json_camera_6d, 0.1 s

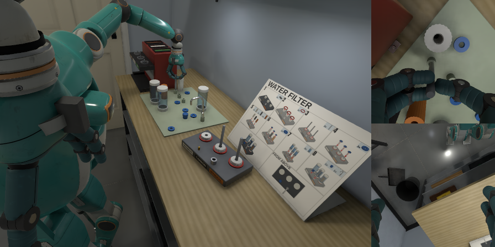R -142 87 255, -4 83 56, 4 -56 83, 126, tips 0 -75 146, 12 74 147, -12 74 147. L -54 -258 1222, -4 83 56, 89 28 -35, 0, tips 0 10 129, 12 -6 130, -12 -7 131. Base. Camera 571, 5 -83 -56
{"right": {"position": [-0.142, 0.087, 0.255], "rotation": [-0.998, -0.059, 0.007, 0.039, -0.557, 0.829], "gripper": 0.126, "thumb": [0.000, -0.075, 0.146], "index": [0.012, 0.074, 0.147], "middle": [-0.012, 0.074, 0.147]}, "left": {"position": [-0.054, -0.258, 1.222], "rotation": [0.447, -0.487, 0.751, 0.894, 0.277, -0.353], "gripper": 0.000, "thumb": [0.000, 0.010, 0.129], "index": [0.012, -0.006, 0.130], "middle": [-0.012, -0.007, 0.131]}, "base": [0.000, 0.000, 0.000]}

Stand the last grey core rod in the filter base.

{"right": {"position": [-0.142, 0.087, 0.255], "rotation": [-0.998, -0.059, 0.007, 0.039, -0.557, 0.829], "gripper": 0.126, "thumb": [0.000, -0.075, 0.146], "index": [0.012, 0.074, 0.147], "middle": [-0.012, 0.074, 0.147]}, "left": {"position": [-0.053, -0.268, 1.215], "rotation": [0.447, -0.487, 0.750, 0.894, 0.277, -0.353], "gripper": 0.000, "thumb": [0.000, 0.008, 0.129], "index": [0.012, -0.005, 0.130], "middle": [-0.012, -0.006, 0.130]}, "base": [0.000, 0.000, 0.000]}
